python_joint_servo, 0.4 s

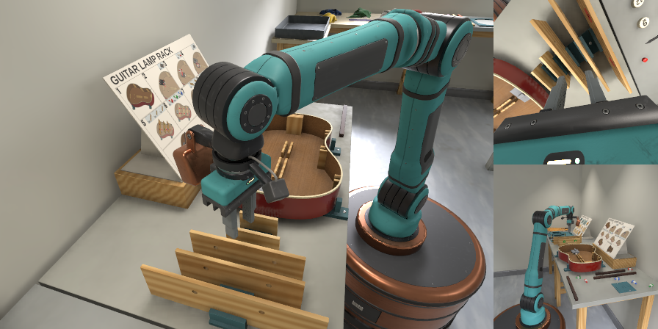R joints -37 14 78 0 88 78, 651 450 173, 0 0 -100, 65 76 0, 34. Camera 635 788 549, 0 -80 -60, -100 1 -2
arm.servo_j([-0.654, 0.247, 1.358, -0.005, 1.533, 1.355])
arm.gripper.move(0.034)

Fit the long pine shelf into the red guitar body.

arm.servo_j([-0.707, 0.371, 1.148, 0.001, 1.614, 1.026])
